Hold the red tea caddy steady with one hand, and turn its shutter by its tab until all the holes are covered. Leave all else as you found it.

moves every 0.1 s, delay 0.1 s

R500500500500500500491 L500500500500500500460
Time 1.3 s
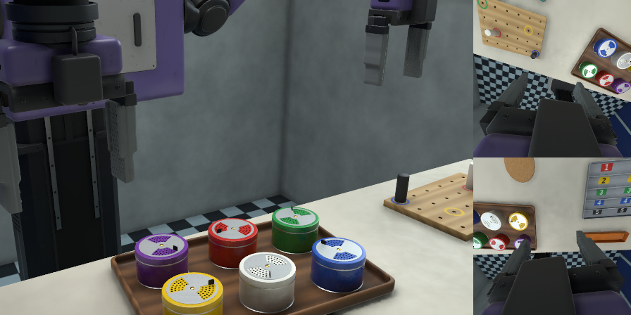C520 R463547357500600500424500435094e385478383 L560538445500600500424500435094e534466523

R502501503499498498500 L496501497500502501460
R505502509497496495500 L491502493500504502460
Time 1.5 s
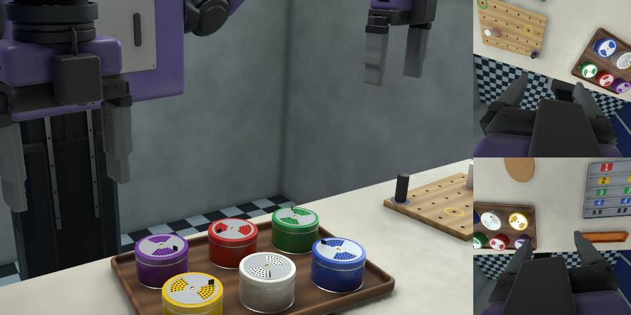C520 R463547357501600500424501435085e385478383 L560538445500600500424500435064e534466523

R510505520495492490500 L479506484499510504460
R515508533492489486500 L466510474498516506460
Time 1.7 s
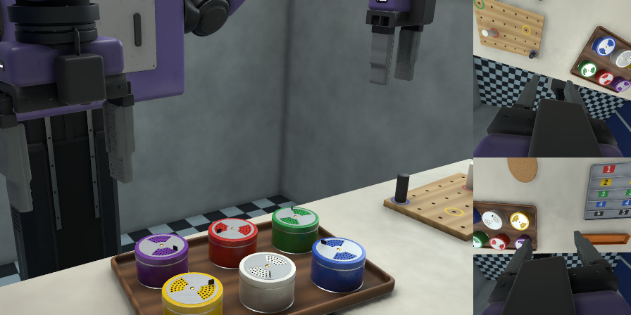C520 R464548358503600498426501433085e384478383 L559539444499600500422499437051e534466522

R520512546491487483500 L453514466498520508464e505508475
R524515555490486482500 L446518461498523508500e505510469
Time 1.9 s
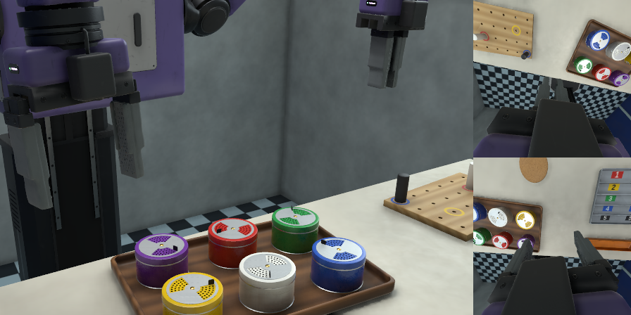C520 R467549363511599494431504428085e381479382 L553540439495600499417496444000e534466520

R528517560490485481500 L443520460498524509500e504512465
R530519563490485481500 L442522459497524509500e502514462
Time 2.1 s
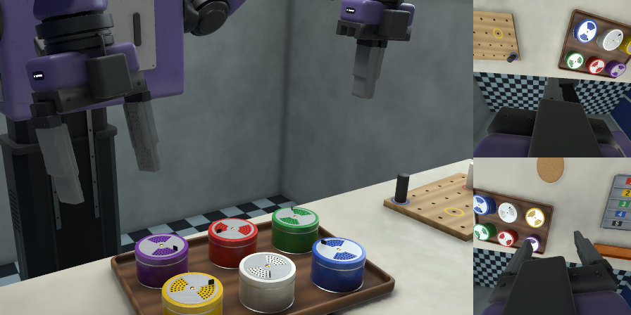C520 R472552375524596488439506421085e377480382 L542544431490599500409490459000e535469512

R531521563490485481500 L441524460497524510500e501517460
R531524563491485481500 L440527462497524510500e499520458
